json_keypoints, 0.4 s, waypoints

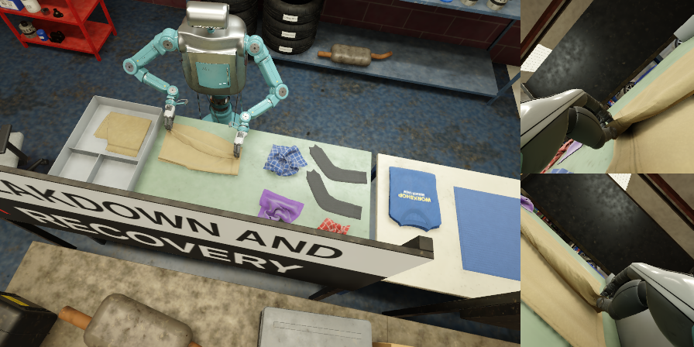R 420 -251 36, 61 -6 -79, 79 -7 61, 0, tips 20 44 122, 20 60 126, 4 52 123. L 581 169 36, 62 -6 -79, -78 7 -62, 0, tips 16 -41 122, 22 -57 125, 4 -56 124. Base. Camera 1509 266 1585, -46 3 -89, -4 100 5
{"right": {"points": [346.9, -243.8, 130.5, 412.1, -250.0, 29.4, 427.8, -251.4, 41.7], "thumb": [20.2, 44.2, 122.1], "index": [20.3, 59.8, 125.8], "middle": [4.1, 52.0, 122.6]}, "left": {"points": [507.4, 176.1, 130.1, 573.4, 169.6, 29.6, 589.3, 168.2, 42.1], "thumb": [15.8, -41.2, 122.4], "index": [21.6, -57.1, 125.0], "middle": [3.6, -55.8, 124.4]}, "base": [0.0, 0.0, 0.000]}

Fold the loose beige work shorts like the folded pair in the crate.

{"right": {"points": [347.7, -243.9, 131.6, 404.5, -249.6, 24.3, 435.0, -252.4, 47.5], "thumb": [14.5, 30.2, 124.3], "index": [21.4, 62.4, 125.2], "middle": [4.0, 62.7, 125.6]}, "left": {"points": [507.3, 176.1, 130.1, 566.4, 170.2, 24.2, 596.2, 167.5, 47.7], "thumb": [15.0, -30.2, 124.2], "index": [21.1, -62.9, 125.0], "middle": [4.2, -62.7, 125.2]}, "base": [0.6, -0.3, 0.001]}
